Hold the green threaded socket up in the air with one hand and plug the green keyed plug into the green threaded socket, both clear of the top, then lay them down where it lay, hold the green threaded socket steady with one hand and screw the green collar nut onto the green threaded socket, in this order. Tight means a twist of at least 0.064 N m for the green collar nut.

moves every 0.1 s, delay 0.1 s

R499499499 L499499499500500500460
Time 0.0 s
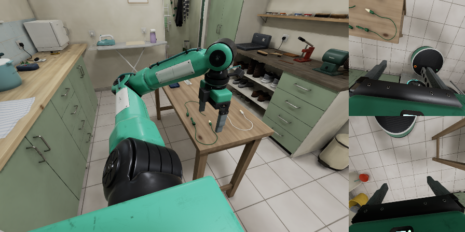C537 R628584279500600500470500595110e619567194 L529583351499600500531500405110e452568383

L499502504500497500460
L498506512500493500460
L497512524500487500460e486511495
L497518536500480500471e483512492
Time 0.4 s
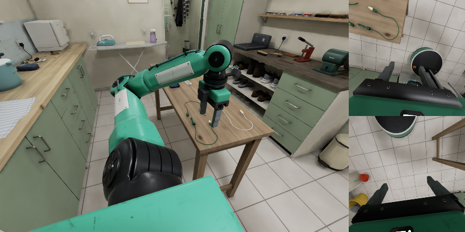C537 R628584279500600500470500595110e618567195 L528585355499600499537500407059e450570382

L496523545501476500500
L496525549501473499500
L496526550501472500500
L496526552501472500500
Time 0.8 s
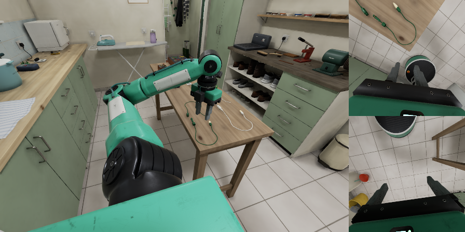C537 R628584279500600500470500595110e619567194 L527596375500600499569499427040e443577378

L496526552501472500500e494503497
L496526552501472500500e496498499
L496525552501472499500e499497500
L496525551502472499500
